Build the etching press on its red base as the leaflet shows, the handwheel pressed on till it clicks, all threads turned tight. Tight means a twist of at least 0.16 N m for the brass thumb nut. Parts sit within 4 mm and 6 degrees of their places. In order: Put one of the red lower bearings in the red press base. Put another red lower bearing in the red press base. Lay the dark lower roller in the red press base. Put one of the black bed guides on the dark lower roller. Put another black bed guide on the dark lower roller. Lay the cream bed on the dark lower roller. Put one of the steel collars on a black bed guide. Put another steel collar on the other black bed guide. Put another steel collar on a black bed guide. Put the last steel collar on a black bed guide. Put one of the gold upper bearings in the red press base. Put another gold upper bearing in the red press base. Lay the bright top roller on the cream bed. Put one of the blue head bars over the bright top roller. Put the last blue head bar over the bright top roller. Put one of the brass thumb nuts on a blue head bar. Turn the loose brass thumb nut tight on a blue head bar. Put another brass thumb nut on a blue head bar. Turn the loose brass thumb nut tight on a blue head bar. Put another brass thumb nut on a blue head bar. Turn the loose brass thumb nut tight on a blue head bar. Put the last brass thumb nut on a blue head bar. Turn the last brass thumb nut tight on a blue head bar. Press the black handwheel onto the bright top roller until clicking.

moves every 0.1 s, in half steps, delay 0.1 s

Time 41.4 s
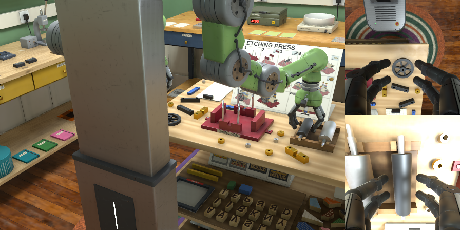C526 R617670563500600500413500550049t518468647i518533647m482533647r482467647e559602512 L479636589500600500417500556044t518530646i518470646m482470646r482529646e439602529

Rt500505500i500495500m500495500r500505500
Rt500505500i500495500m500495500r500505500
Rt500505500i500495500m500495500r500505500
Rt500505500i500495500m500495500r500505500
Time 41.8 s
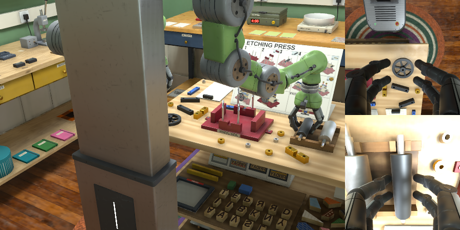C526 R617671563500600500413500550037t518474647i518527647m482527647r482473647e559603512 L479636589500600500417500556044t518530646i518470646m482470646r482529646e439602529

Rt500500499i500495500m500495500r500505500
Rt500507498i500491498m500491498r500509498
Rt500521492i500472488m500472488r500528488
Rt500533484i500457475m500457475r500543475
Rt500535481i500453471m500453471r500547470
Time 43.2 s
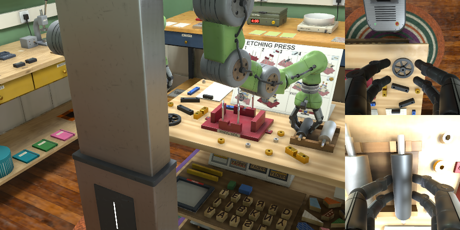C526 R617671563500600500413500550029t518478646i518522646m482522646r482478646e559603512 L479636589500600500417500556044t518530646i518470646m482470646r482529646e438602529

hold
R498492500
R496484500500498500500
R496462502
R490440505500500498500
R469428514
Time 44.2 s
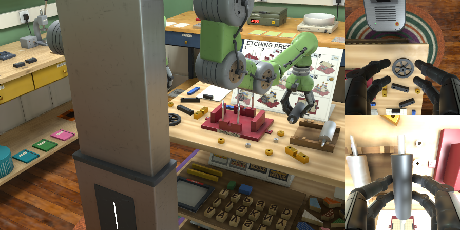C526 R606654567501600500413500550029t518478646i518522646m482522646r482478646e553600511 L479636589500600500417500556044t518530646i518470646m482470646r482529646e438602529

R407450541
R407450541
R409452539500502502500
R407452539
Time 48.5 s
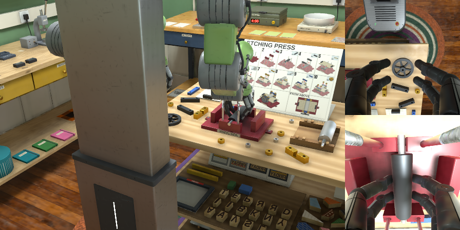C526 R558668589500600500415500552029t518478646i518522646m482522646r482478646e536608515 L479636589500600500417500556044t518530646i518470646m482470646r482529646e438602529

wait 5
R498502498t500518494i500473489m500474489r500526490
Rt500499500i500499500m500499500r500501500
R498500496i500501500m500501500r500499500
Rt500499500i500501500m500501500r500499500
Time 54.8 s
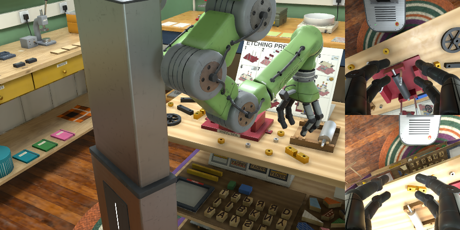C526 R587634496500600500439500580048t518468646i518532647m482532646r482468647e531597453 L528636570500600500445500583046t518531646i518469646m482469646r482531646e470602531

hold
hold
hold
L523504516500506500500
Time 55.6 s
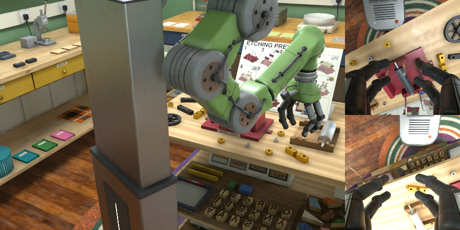C526 R587634496500600500439500580048t518468646i518532647m482532646r482468647e531596452 L538636574500600500449500586046t518531646i518469646m482469646r482531646e479601537

L599490569502490498500
L594474573502490498500
L580464574502498498500
L530486584502510496500
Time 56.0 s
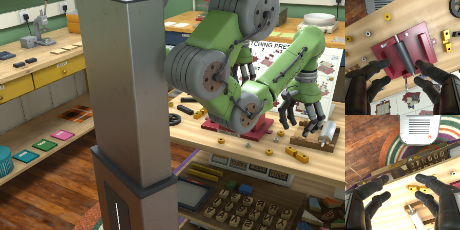C526 R587634496500600500439500580048t518468646i518532647m482532646r482468647e531596452 L560633587499600499446500584046t518531646i518469646m482469646r482531646e500597551

L477518594502520496500
L443540592502524498500
L426548588502526498500
L422554586502526500500
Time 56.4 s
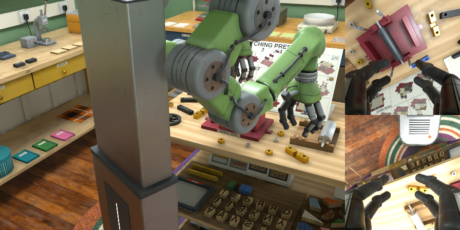C526 R587634496500600500439500580048t518468646i518532647m482532646r482468647e531596452 L559634605500600500456500590046t518531646i518469646m482469646r482531646e504596560

L424554586502526500500
L424554586502528500500
L424554584500528500500
L424554584500526502500
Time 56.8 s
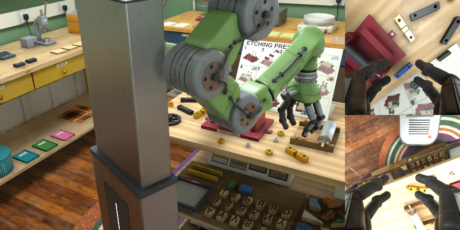C526 R587634496500600500439500580048t518468646i518532647m482532646r482468647e531596452 L542644623501600499475501597046t518531646i518469646m482469646r482531646e498600565

L422554586502526502500
L422554584502526500500
L424554582502526500500
L431560577502524500500
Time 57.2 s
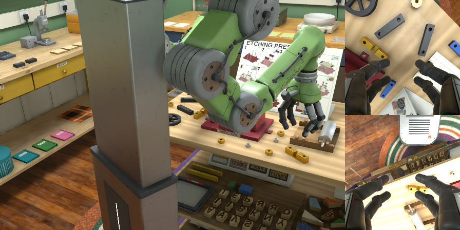C526 R587634496500600500439500580048t518468646i518532647m482532646r482468647e531596452 L525655641500600499495501600046t518531646i518469646m482469646r482531646e494601574

L443564566504520500500
L465562543504514500500
L485552521
L497532508
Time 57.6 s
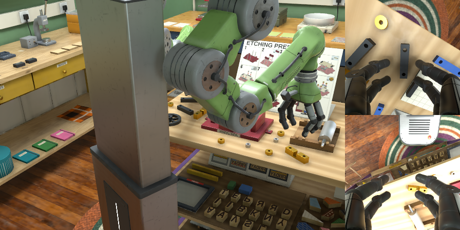C526 R587634496500600500439500580048t518468646i518532647m482532646r482468647e531596452 L514665653501600499509501600046t518531646i518469646m482469646r482531646e491600583

L500516504
hold
hold
L500506506
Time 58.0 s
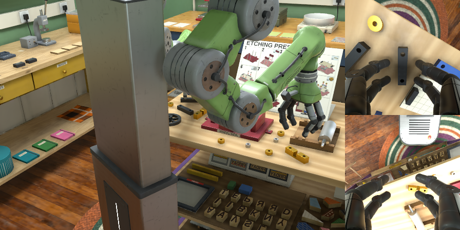C526 R587634495500600500439500580048t518468646i518532647m482532646r482468647e531596452 L513670654501600500510500599046t518531646i518469646m482469646r482531646e491601583

hold
L501506508
L503508510
L503508510
Le502466496
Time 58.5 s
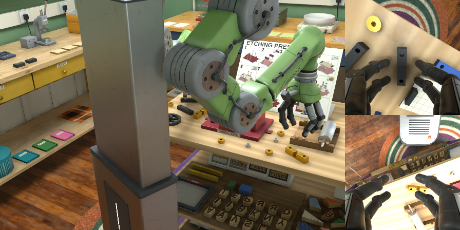C526 R587634496500600500439500580048t518468646i518532647m482532646r482468647e531596452 L513671655501600500510500599046t518531646i518469646m482469646r482531646e491601584

Le500466494
hold
Le500468494
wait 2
L502512504t500495500i500505500m500505500r500495500
L502520500498500502500
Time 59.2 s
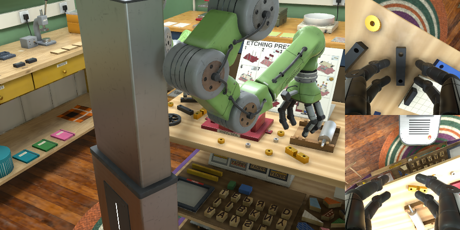C526 R587634496500600500439500580048t518468646i518532647m482532646r482468647e531596452 L513671655501600500510500599045t518531646i518469646m482469646r482531646e491601584

L502524500t500495500i500505500m500505500
L502526502t500495500i500505500m500505500r500495500
L502524504t500495500i500505500m500505500
L502518506t500495500i500505500m500505500r500496500
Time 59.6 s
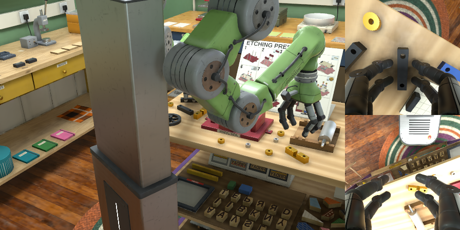C526 R587634496500600500439500580048t518468646i518532647m482532646r482468647e531596452 L513675654500600499510501599032t518523646i518476646m482476646r482525646e492602584

Lt500495500i500505500m500505500r500496500
L500508504t500495500i500504500m500504500r500496500
Lt500495500i500504500m500504500r500496500
Lt500495500i500504500m500504500r500496500
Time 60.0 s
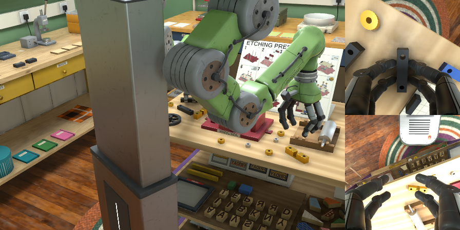C526 R587634496500600500439500580048t518468646i518532647m482532646r482468647e531596452 L513676654500600500510501599020t518517646i518481646m482481646r482520646e492602584

Lt500498500i500505500m500505500r500496500
Lt500501500i500499500m500505500r500496500
Lt500498500i500502500m500501500r500499500
Lt500485494i500520492m500518492r500481492
Lt500472486i500537479m500535479r500465480
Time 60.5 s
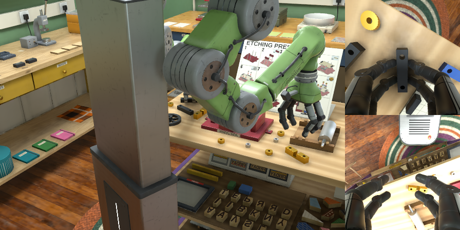C526 R587634496500600500439500580048t518468646i518532647m482532646r482468647e531596452 L513676654500600500510500599019t518516647i518482647m482484647r482517647e492602584

Lt500466478i500547467m500545467r500455468
Lr500457469
Lm500544469r500457470
Lt500468480r500458471
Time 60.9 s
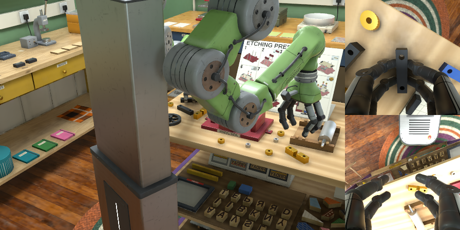C526 R587634496500600500439500580048t518468646i518532647m482532646r482468647e531596452 L513676654500600500510500599013t518513646i518484646m482485646r482514645e492602584

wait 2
L500500506
L502492504
L504472500500502498500
L507454491
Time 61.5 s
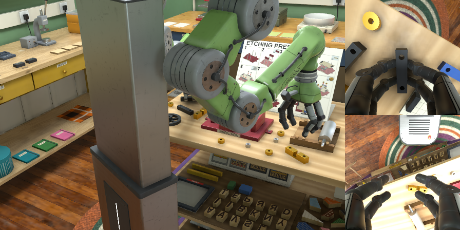C526 R587634496500600500439500580048t518468646i518532647m482532646r482468647e531596452 L513674654500600500510500599013t519513646i518484646m482485646r482514645e492602584

L520442468500506500500
L538440441500510502500
L550444420498514502500
L556452410498516500500
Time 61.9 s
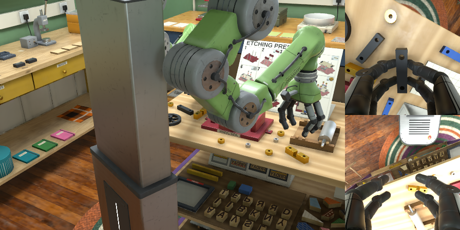C526 R587634496500600500439500580048t518468646i518532647m482532646r482468647e531596452 L519660644500600501516499599013t519513646i518484646m482485646r482514645e492603576

L557458406498518500500
L557460404496518500500
L557458404496516500500
L557458404496516500500
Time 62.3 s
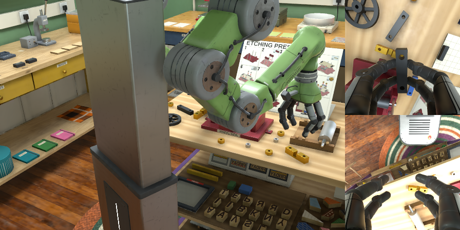C526 R587634496500600500439500580048t518468646i518532647m482532646r482468647e531596452 L530650623500600501528499596013t519513646i518484646m482485646r482514645e492603561

L553462402496518500500
L551468398498518500500
L544474392498518500500
L538480389496518500500
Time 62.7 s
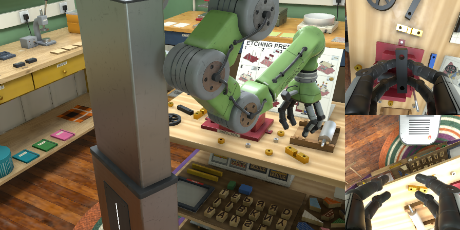C526 R587634496500600500439500580048t518468646i518532647m482532646r482468647e531596452 L541641600500600502540498592013t519513646i518484646m482485646r482514645e490601550

L534486391496518500500
L529492402498516500500
Re489500493 L519508430496512500500e476484472
L511524459496506500500
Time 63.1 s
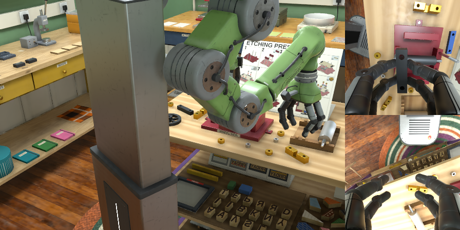C526 R587634496500600500439500580048t518468646i518532647m482532646r482468647e531596452 L547637577501600502551498586013t519513646i518484646m482485646r482514645e486600541

L507522483
hold
hold
hold
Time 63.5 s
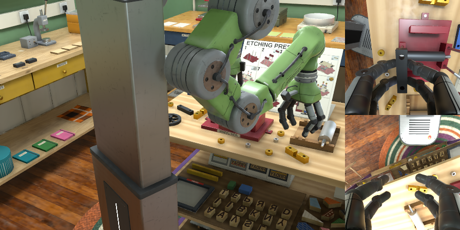C526 R587634496500600500439500580048t518468646i518532647m482532646r482468647e531596452 L548640574500600500552500585013t519513646i518484646m482485646r482514645e484600539

hold
hold
L500502502
L502502500
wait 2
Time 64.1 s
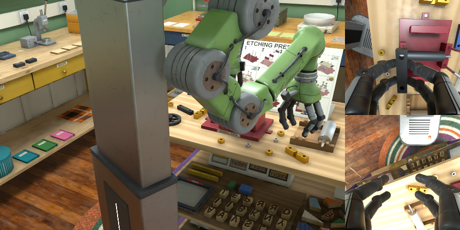C526 R587634496500600500439500580048t518468646i518532647m482532646r482468647e531596452 L548640573500600500552500585013t519513646i518484646m482485646r482514645e484600539

hold
L500506506500504502500
L503510508498508502500
L502512506498508502500
L502514504
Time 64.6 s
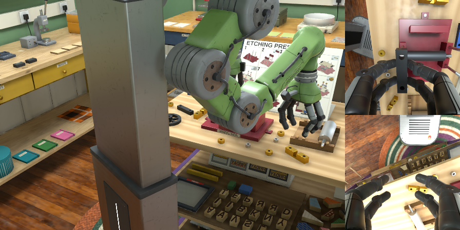C526 R587634496500600500439500580048t518468646i518532647m482532646r482468647e531596452 L548640573500600500555501584013t519513646i518484646m482485646r482514645e485599540

L502514504
L502514504
L500514504
L500514504
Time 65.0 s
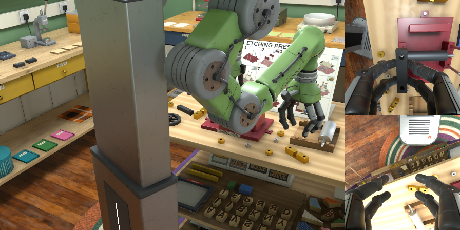C526 R587634496500600500439500580048t518468646i518532647m482532646r482468647e531596452 L549642574499600499556501583013t519513646i518484646m482485646r482514645e485600540

L500514504i500546466m500544468r500458472
L500514502
L500514502
L502514504
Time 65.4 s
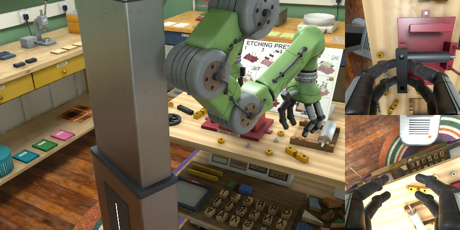C526 R587634496500600500439500580048t518468646i518532647m482532646r482468647e531596452 L548645574499600499556501583013t519513646i518484646m482485646r482514645e485602540

L502514504
L500514504
L500512504
L500514504
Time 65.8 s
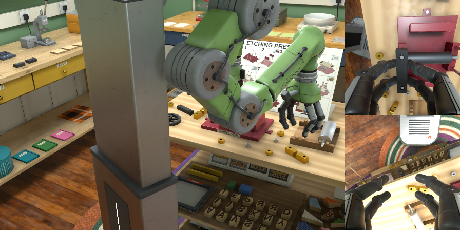C526 R587634496500600500439500580048t518468646i518532647m482532646r482468647e531596452 L548647574499600499556501583013t519513646i518484646m482485646r482514645e484603540

L500514502
L500514502
L502514504
L502514504
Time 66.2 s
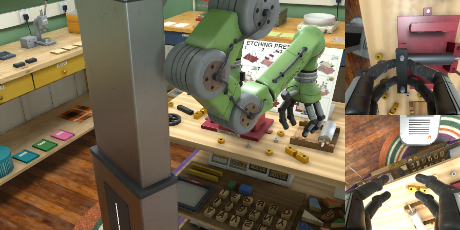C526 R587634496500600500439500580048t518468646i518532647m482532646r482468647e531596452 L548649574499600499556501583013t519513646i518484646m482485646r482514645e484604539

L500514502
L500514502
L502512504
hold
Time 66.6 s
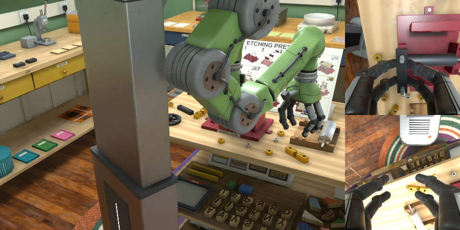C526 R587634496500600500439500580048t518468646i518532647m482532646r482468647e531596452 L548652574499600499556501583013t519513646i518484646m482485646r482514645e484605539

L500504504
hold
hold
L500518504
L500532504
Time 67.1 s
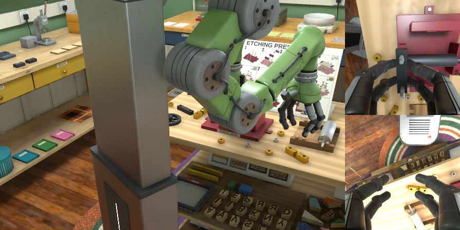C526 R587634496500600500439500580048t518468646i518532647m482532646r482468647e531596452 L548652574499600499556501583013t519513646i518484646m482485646r482514645e484605539

L500540502
L500540502
L502538504
L500532504
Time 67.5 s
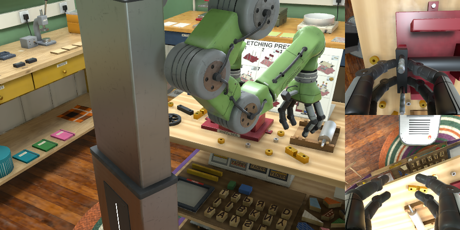C526 R587634496500600500439500580048t518468646i518532647m482532646r482468647e531596452 L548659574499600499556501583013t519513646i518484646m482485646r482514645e483608539

L500520502
hold
hold
Lt500483492i500527487m500526488r500476489
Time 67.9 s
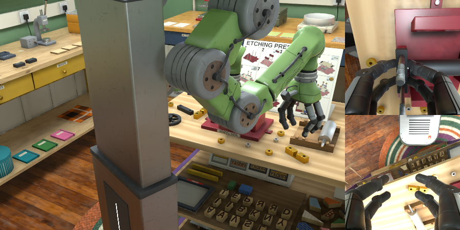C526 R587634496500600500439500580048t518468646i518532647m482532646r482468647e531596452 L548663574499600500556501583013t519513646i518484646m482485646r482514645e483609539

L500504504t500499500i500501500m500501500r500499500
Lt500501500i500499500m500499500r500501500
Lt500501500i500499500m500499500r500501500
Lt500502499i500499499m500499499r500502499
Lt500503500i500499500m500499500r500503500
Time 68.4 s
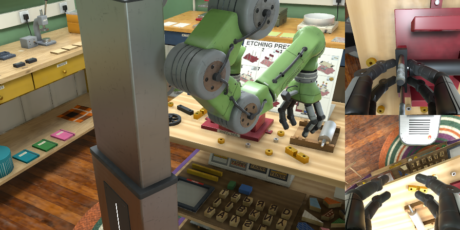C526 R587634496500600500439500580048t518468646i518532647m482532646r482468647e531596452 L548663574499600500556501583018t519515646i518481647m482482647r482516645e483609539

Lt500509500i500494500m500494500r500508501
Lt499510501m500494500r500510502
Lt499510501i500497500r500512502
Lt499507501i500499500r500511502
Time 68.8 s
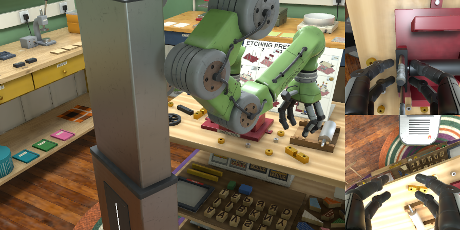C526 R587634496500600500439500580048t518468646i518532647m482532646r482468647e531596452 L548663574499600500556501583031t519523646i518476647m482477646r482521645e483609539

L502504504t499512500i500494500m500493500r500515501
L502500504t499513500i500493500m500493500r500516501
L502480504t499511500r500513500
L502454504t500505500r500501500
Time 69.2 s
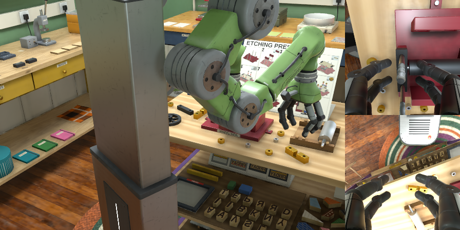C526 R587634496500600500439500580048t518468646i518532647m482532646r482468647e531597452 L548662574499600500556501583046t518533646i518472647m482472646r482534647e483609539

L502424506t501496501r500494500
L507404512t501494501r500492500
L519426545t500494500
L530466582498502502500
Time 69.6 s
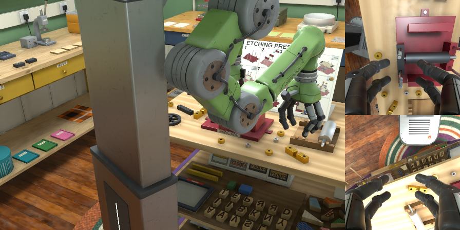C526 R587634496500600500439500580048t518468646i518532647m482532646r482468647e531596452 L549644575500600500556500583048t519533647i518469647m482470646r482533647e485603540

L499506596498508502500
L451532594500514500500
L418544584502516498500
L407544577502516500500
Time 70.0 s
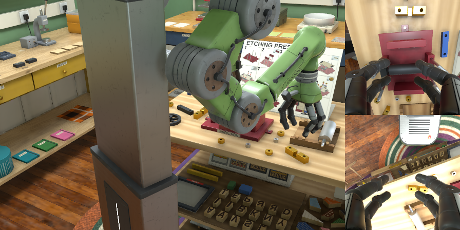C526 R588635496500600500439500580048t518468646i518532647m482532646r482468647e531597452 L545646595499600499562502578046t518531646i518469647m482470646r482532647e491600547

L405544577502516500500
L407546577502516500500
L411548579502514500500
L412548581502514502500
